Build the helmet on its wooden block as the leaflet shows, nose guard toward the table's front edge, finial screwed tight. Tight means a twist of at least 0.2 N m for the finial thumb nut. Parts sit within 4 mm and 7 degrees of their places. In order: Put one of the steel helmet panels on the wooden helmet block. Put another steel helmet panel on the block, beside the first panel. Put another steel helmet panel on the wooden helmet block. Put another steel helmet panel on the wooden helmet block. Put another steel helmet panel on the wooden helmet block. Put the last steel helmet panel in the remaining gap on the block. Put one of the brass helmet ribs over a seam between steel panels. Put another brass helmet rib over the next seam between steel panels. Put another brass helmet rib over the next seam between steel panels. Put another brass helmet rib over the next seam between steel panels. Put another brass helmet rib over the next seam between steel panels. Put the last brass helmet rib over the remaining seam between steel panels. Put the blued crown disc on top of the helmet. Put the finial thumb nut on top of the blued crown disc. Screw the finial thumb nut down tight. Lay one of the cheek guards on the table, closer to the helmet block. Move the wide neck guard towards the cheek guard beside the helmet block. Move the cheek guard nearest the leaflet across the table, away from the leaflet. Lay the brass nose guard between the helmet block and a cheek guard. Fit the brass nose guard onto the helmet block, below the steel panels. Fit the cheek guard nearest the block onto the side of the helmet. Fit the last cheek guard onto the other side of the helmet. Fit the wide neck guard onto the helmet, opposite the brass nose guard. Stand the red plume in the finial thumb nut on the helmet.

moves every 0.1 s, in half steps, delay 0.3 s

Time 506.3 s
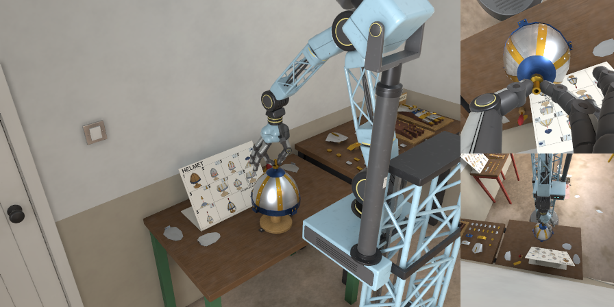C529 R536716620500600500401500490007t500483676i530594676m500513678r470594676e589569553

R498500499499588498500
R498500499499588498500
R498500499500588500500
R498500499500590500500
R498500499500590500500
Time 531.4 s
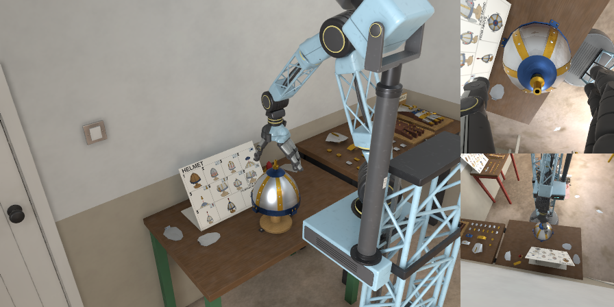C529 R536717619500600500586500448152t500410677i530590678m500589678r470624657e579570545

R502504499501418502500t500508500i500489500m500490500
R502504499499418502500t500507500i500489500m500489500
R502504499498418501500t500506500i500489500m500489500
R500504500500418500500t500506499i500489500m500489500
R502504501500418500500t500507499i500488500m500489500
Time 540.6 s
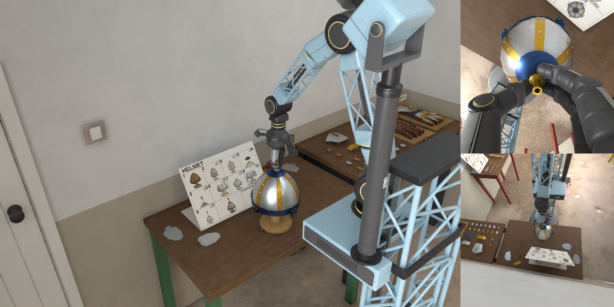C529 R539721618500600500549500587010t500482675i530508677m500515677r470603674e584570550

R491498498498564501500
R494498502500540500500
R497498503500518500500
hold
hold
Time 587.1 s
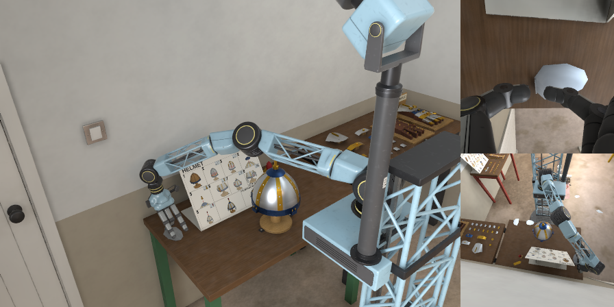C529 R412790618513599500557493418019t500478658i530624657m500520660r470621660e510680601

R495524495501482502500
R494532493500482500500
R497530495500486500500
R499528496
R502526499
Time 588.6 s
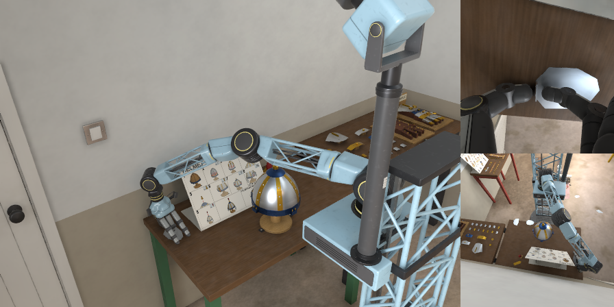C529 R410799617512599502566494425012t500481658i530624657m500516660r470624657e508686599

Rt500504500m500496501
Rt500504500m500496501
Rt500500499m500500501
Rt500501498i500499501m500497498r500498502
Rt500503497i500495504m500494496r500493506
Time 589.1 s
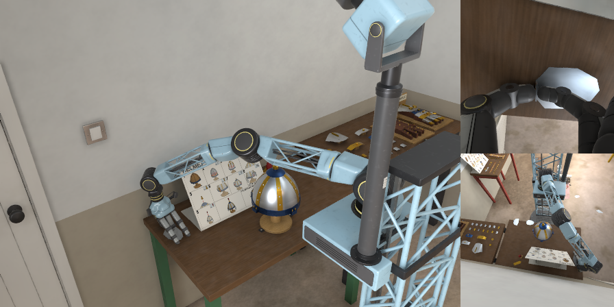C529 R410799617512599502566494425000t500486658i530624657m500510660r470625657e508686599

Rt500505497i500491507m500492495
Ri500492507m500493496r500493506
Rt500505498i500492506m500493497r500492506
Ri500492506r500492506
Ri500492505r500492506
R500498500i500492505m500492496r500492505
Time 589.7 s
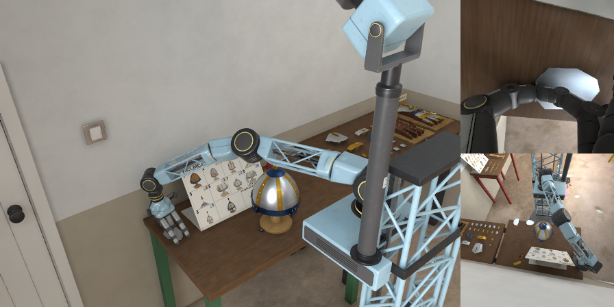C529 R410799617512599502566494425000t500487657i530617663m500508658r470618663e508686599

R500486500t500505497i500493504
R500472500i500492504r500496503
R505454495502498499500r500494504
R512446484501494498500i500494503r500495503
R530460455499486496500i500494503r500499501
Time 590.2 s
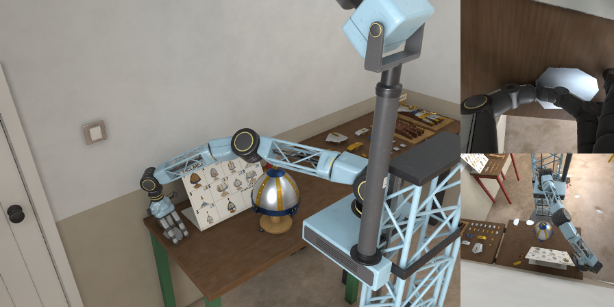C529 R410798617512599502566493426000t500487657i530606671m500508659r470609669e508686599

R549482425498476494500r500500499e522440519
R562498405498472494500r500499500
R567498402498470494500r500499500
R567498402498472494500r500495502
R567496400499472496500
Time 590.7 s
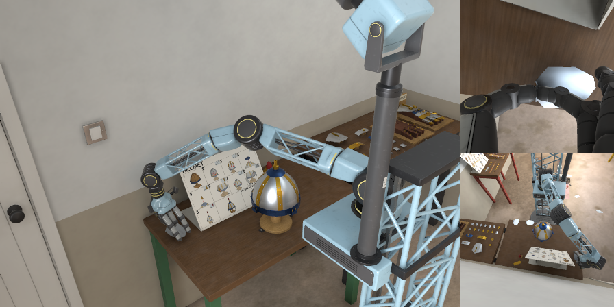C529 R416789609514599504573493432000t500487657i530596676m500508659r470605672e512672602

R569498401497472497500i500499500r500495503e514450496
R572496403498472499500r500495502e514454496
R572498403498472499500e511458493
R570496403498472501500e507458486
R572496403498472501500e504460482
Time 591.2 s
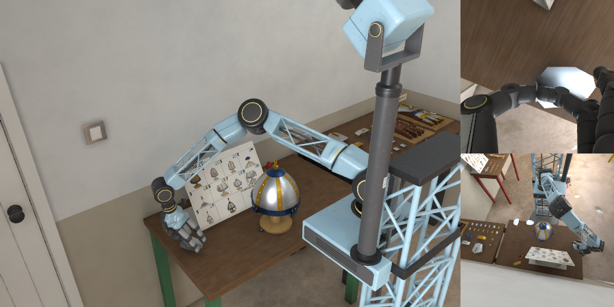C529 R433789584515599508588491453000t500487657i530595676m500508659r470599674e516656602

R572496405498472501500e503462479
R572494405498474501500e500464477
R573496407496474501500
R568496412496474501500
R563496417496476501500
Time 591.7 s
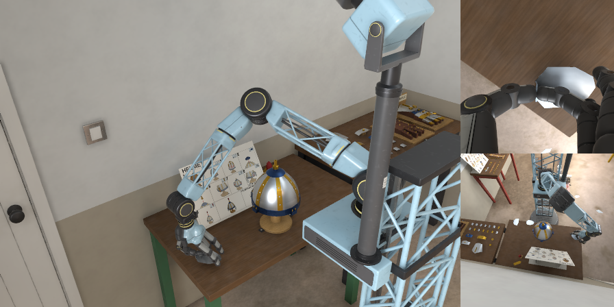C529 R451788559511599511597492476000t500487657i530594676m500508659r470595676e518644598

R549496435496482501500
R534498458498488501500
R518498481498494501500
R506498490
hold
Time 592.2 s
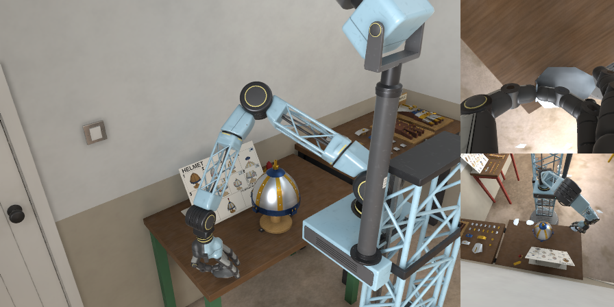C529 R467788537507599511600494497000t500487657i530594676m500508659r470595676e517636590

hold
R500500500
hold
R500502500
R500518500e493518504
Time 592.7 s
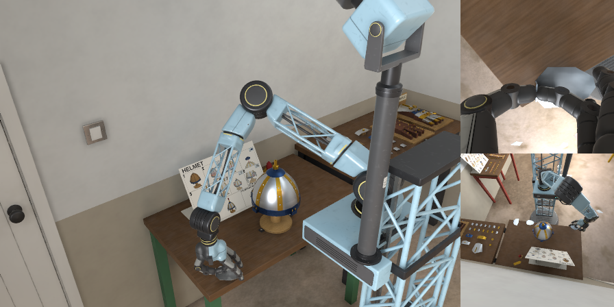C529 R470787534506599510600494500000t500487657i530594676m500508659r470595676e517635589

R500534500500502500500
R500540500
R500534500500502500500
R501528502500502500500
R500522500
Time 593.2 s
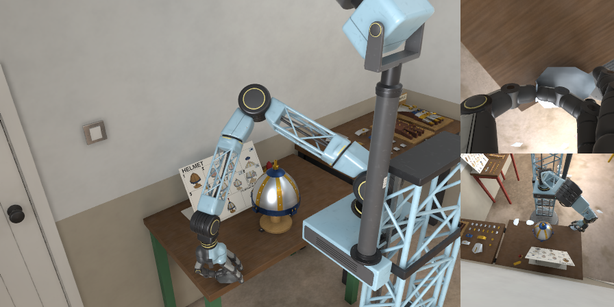C529 R469792534506599510600494499000t500487657i530594676m500508659r470595676e515638590

hold
hold
R502500499
hold
R500502500t500504498m500493496
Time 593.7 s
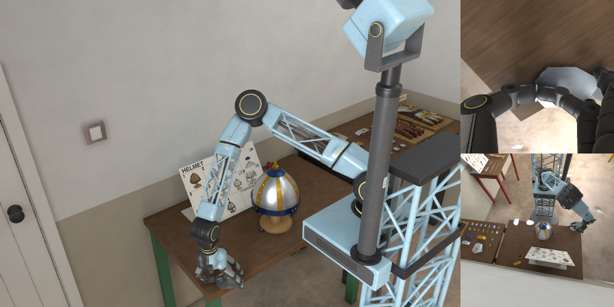C529 R469798534507599510600493498000t500487657i530595676m500508659r470595676e512643589

Rt500501500m500498499
Rt500499500m500501500
hold
Rt500499500m500501500
Rt500499499
Rt500497499m500503499
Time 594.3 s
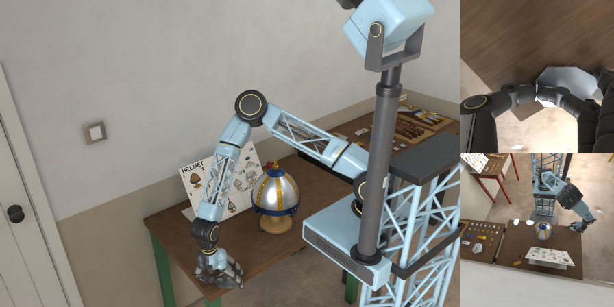C529 R470798534507599510600493498000t500486658i530595676m500509660r470595676e512643589

Rt500492500i500509496m500508499r500510495
Rt500492500i500515492m500510500r500517491
Rt500495501i500524485r500517491
Rm500504501r500516489
Ri500514490r500514489
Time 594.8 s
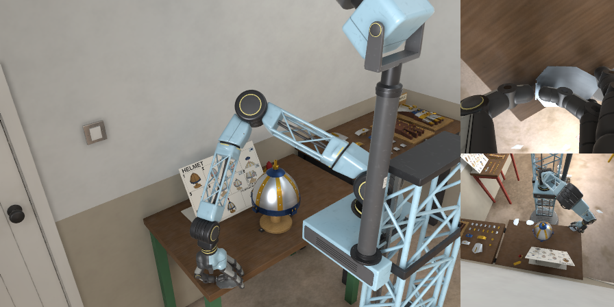C529 R470798534507599510600493498009t500482657i530599674m500514659r470599674e512643589

R500496500i500508494r500511491
R500480500
R500462500
R501452502i500501499r500502499
R501456502e519474508
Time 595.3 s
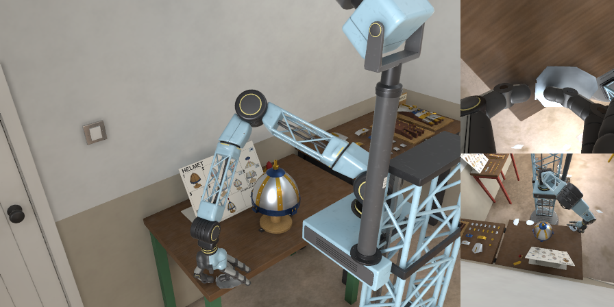C529 R470798534506599510600494498018t500478658i530624658m500519660r470622659e512643589

R500472500e512486507
R502488499
hold
R500498500
hold
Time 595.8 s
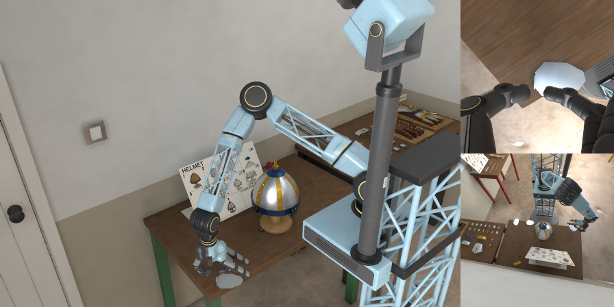C529 R470788534506599510600494498018t500478658i530623658m500519660r470625657e516636590

hold
Rt500501500i500501499m500500501r500499501
Rt500507505i500488510m500497506r500487510
Rt500529510i500455526m500496518r500450529
Rt500549508i500420531m500498526r500417532
Rt500563494i500412522m500493521r500406522
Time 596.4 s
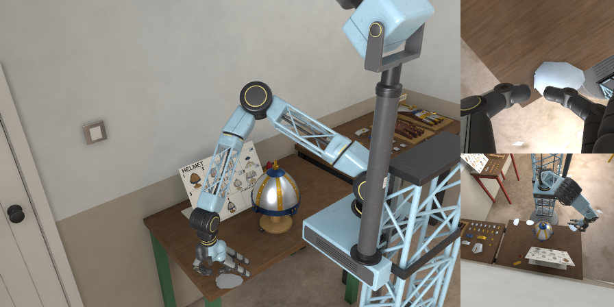C529 R470788534506599510600494498018t500478658i530623659m500520660r470624657e517636590

Rt500549488i500434508r500434508
Rt500536482
Rt500519487m500486499r500482497
Rt500510492i500487495m500476495r500488495
Rt500499495i500486482m500469481r500488481
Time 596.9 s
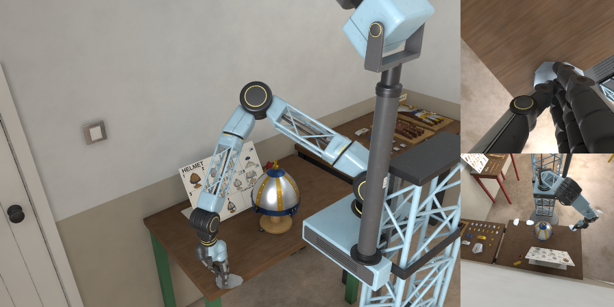C529 R470788534506599510600494498000t500523674i530528691m500538691r470525691e517636590

Rt500486500i500491460m500473459r500496460
Rt500477500i500500450m500479448r500503451
Rt500476504i500510462m500482456r500511465
Rt500478507m500481463
Rt500487503m500493483r500508497
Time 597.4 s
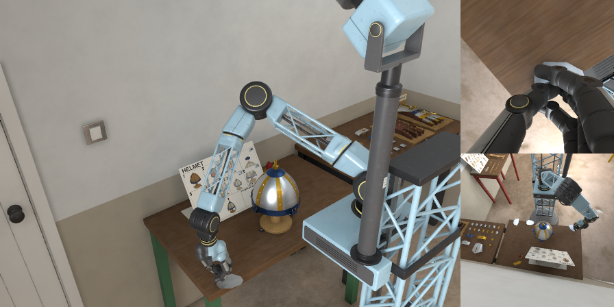C529 R470788534506599510600494498000t500523668i530503662m500537677r470502661e517636590

Rt500496500i500503498m500499493r500503496
R501498504t500498501m500499497
R504492522499508498500t500501501m500498498
R508484546499516496500t500499502
R513476575498526492500t500500501
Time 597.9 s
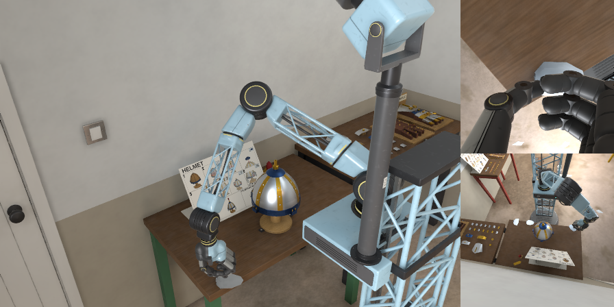C529 R470788534506599510600494498000t500500673i530513633m500517634r470514634e517636590

R519468594497532490500
R522464606497536490500m500499500
R523464610498538492500e568482563
R523464610498538492500t500501501m500499499e570486560
R525464609498538492500
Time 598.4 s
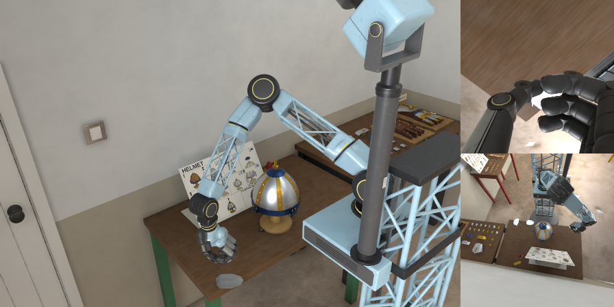C529 R473782551513599506597489479000t500499675i530514633m500516633r470514633e524633598

R526462607496538493500
R526462607496538493500m500499500
R526464609497536495500
R528466608497536495500
R530466608497538495500
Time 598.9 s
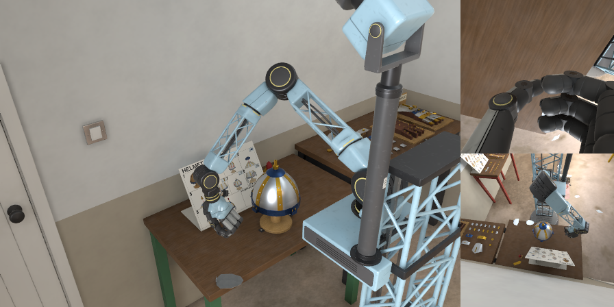C529 R479773578520598498584482448000t500500676i530514633m500515632r470514633e543628613

R532466607497538497500
R532466607495538497500e571494535
R536466606495536497500e571498535
R539470608496536499500
R538470606496538499500
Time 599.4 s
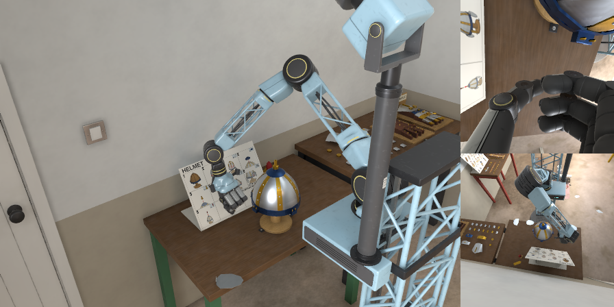C529 R487764606521597488561478424000t500500676i530514633m500514632r470514633e561624622

R542470605494538500500
R544470604494538502500
R550472603494538502500
R552472602494538502500
R554474602495538503500
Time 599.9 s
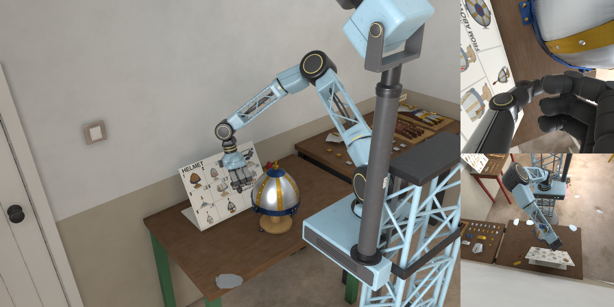C529 R497756633515596477533473410000t500500676i530514633m500514632r470514633e578623629

R557474601493538504500
R561476598493538506500
R561478598493540506500
R563482597494542508500
R563484597494542508500e571522517
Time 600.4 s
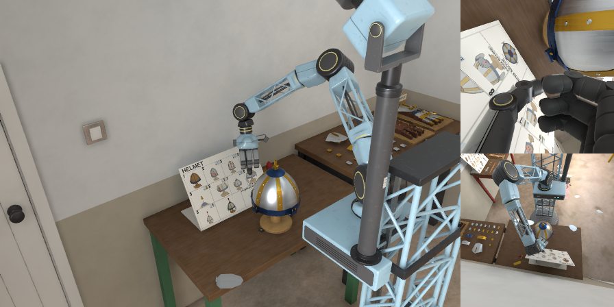C529 R511748658503595468502468405000t500500676i530514633m500514632r470514633e595624634

R561490600494542508500
R557498601494544508500
R552510602494548510500
R545522602496550509500
R533540601495550505500
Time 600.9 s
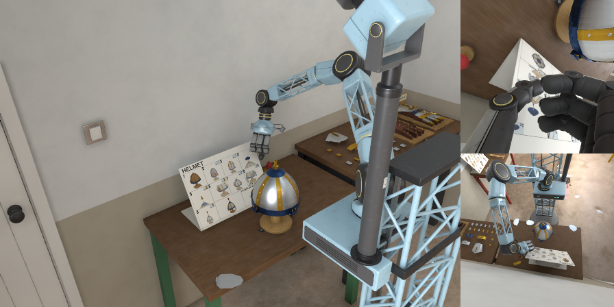C529 R526744684484592465470462413000t500500676i530514633m500514632r470514633e613628638

R519554596497548503500
R500572587496546501500
R487582576498546501500
R471592561498542499500
R462596551497538497500
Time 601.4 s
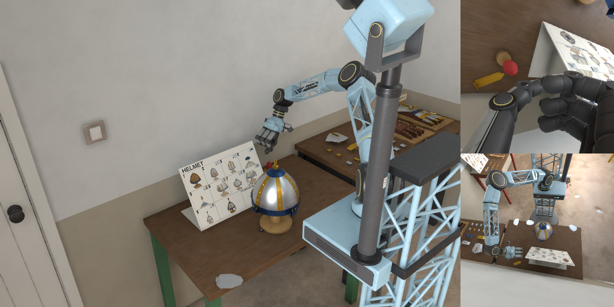C529 R535753709466590472438456435000t500500676i530514633m500514632r470514633e621640643

R454596537499534496500
R453590527499530496500
R461570516501524498500
R471550510501516498500
R485526504
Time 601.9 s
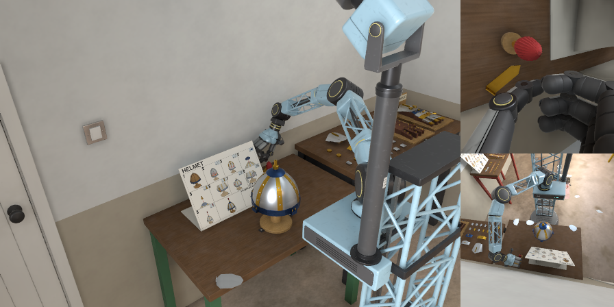C529 R527776724459589481419455461000t500500676i530514633m500514632r470514633e612659650

R492510500502502499500
hold
R499498498
hold
hold
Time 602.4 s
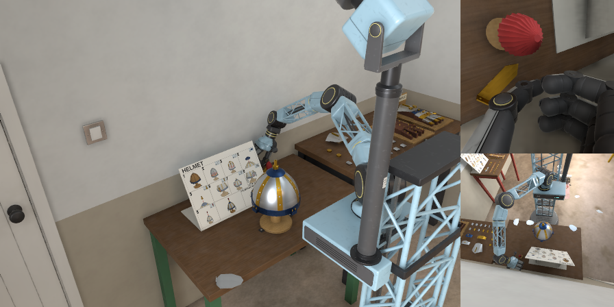C529 R522785726459590485415456470000t500500676i530514633m500514632r470514633e606667652

R516494506503496497500
R535486516507490494500
R556478525512486491500
R563480529515482488500
R550492532519478485500
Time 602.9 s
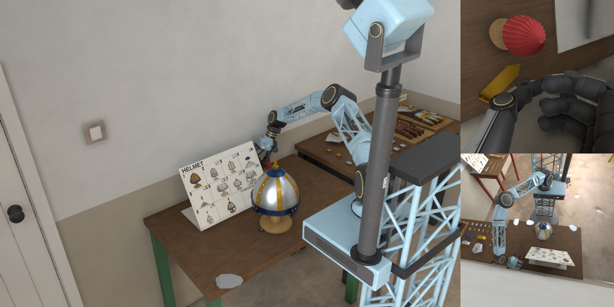C529 R524785727460591486415458467000t500500676i530514633m500514632r470514633e606666652

R525508533521476484500
R503518528517482487500
R495518520514488490500
R495510512
R495504503505498497500
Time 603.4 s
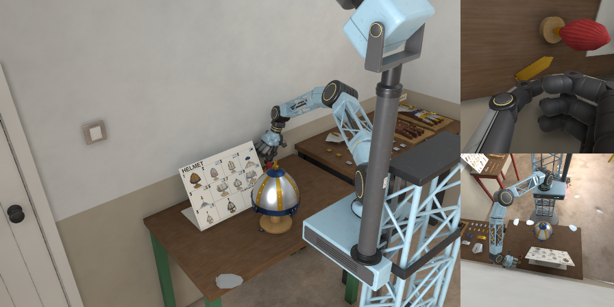C529 R536783735472596494419473447000t500500676i530514633m500514632r470514633e606661651

R500502500
hold
hold
hold
R500518500
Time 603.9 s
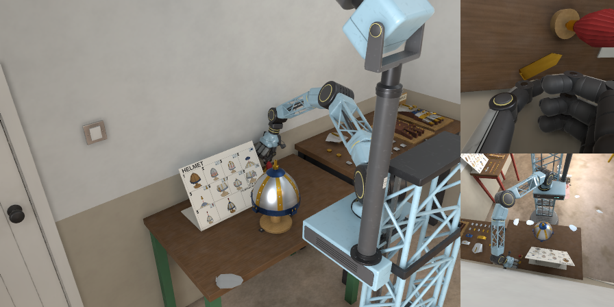C529 R535785737476597498420479443000t500500676i530514633m500514632r470514633e602662651

R500538500
R501546502
R505534503
R521518509
R536508519
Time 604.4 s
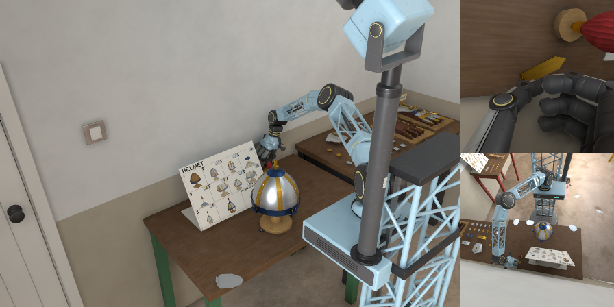C529 R535790737476597498420479443000t500500676i530514633m500514632r470514633e602665651

R548504527
R553504528
R553504528t500497501
R553504528t500496501
R553504528
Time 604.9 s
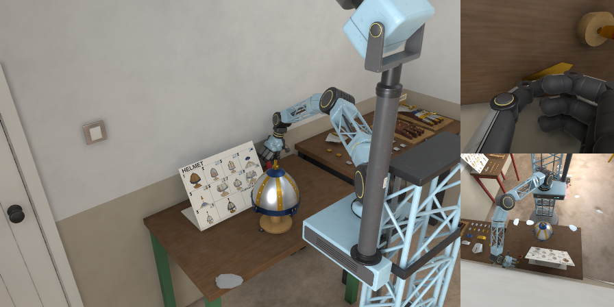C529 R542793741476597498420479443000t500502675i530514633m500514632r470514633e604669652

R550500526t500495502
R540490520t500495502
R531476515t500495502
R514460507t500498501
R502456501t500501500
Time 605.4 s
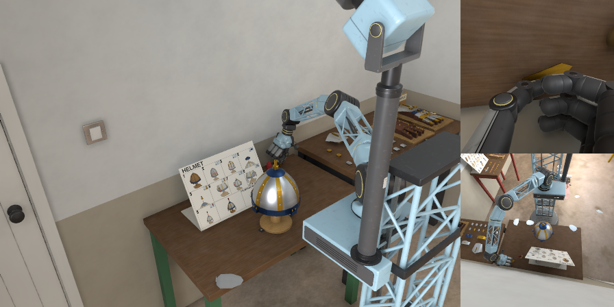C529 R555793748476597498420479443000t500501675i530514633m500514632r470514633e610674653

R496468499
hold
hold
Rt500501500
hold
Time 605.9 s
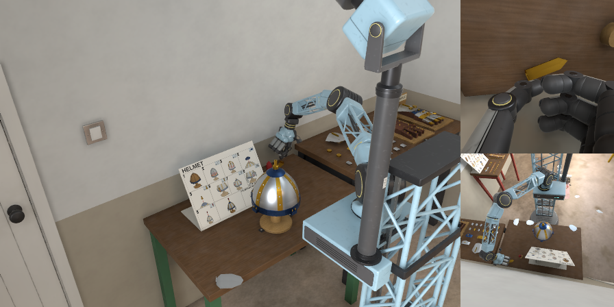C529 R558785749476597498420479443000t500499676i530514633m500514632r470514633e612669652

hold
Ri500501500m500500501r500501501
Rt500487505i500508515m500504514r500508516
Rt500457510i500540539m500525537r500540539
Rt500429506i500582537m500556545r500582536
Rt500421496i500595511m500568531r500595511
Rt500442491i500573487m500548511r500573487
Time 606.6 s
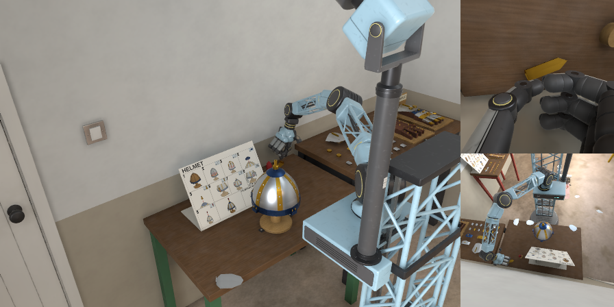C529 R558785749476597498420479443000t500495678i530518641m500516641r470518642e612669652

Rt500466490i500536482m500526498
Rt500485494i500513491r500513490
Ri500505496
Rt500499499m500500499
Rt500504500m500495500
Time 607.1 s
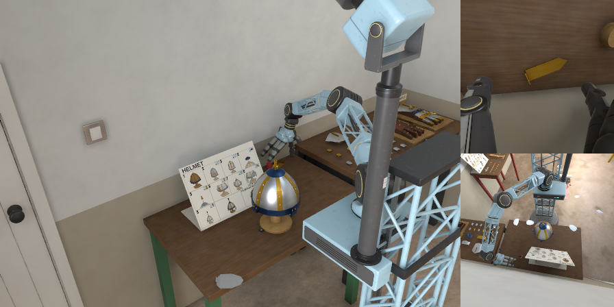C529 R558785749476597498420479443152t500411678i530621660m500587679r470621660e612669652

Rt500507500m500492500
R500498500501498502500t500510499m500490500
Rt500510499m500489499
R502500499502498499500t500509499m500489499
Rt500507500m500490500
Rt500506500m500490500
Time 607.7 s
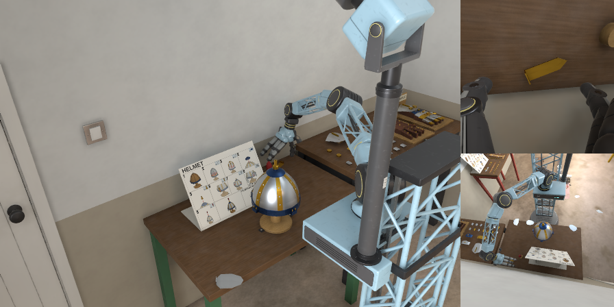C529 R558785749476597498421479443142t500416677i530625657m500581679r470624657e612669652

Rt500506500m500489501
Rt500507499m500488500
R501498502500498500500t500508500m500488500
Rt500509500m500489500
R500500500502498499500t500509500m500489500
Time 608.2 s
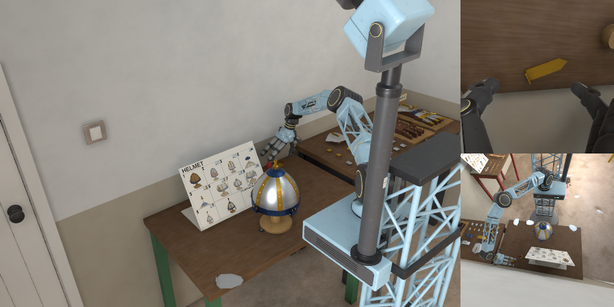C529 R558785749476597498421480442115t500427676i530625657m500565678r470624657e613669652

Rt500509500m500489495
R502500499t500509500m500488489
Rt500509500m500489485
R502500501500498500500t500510500m500490487
Rt500509499m500490492
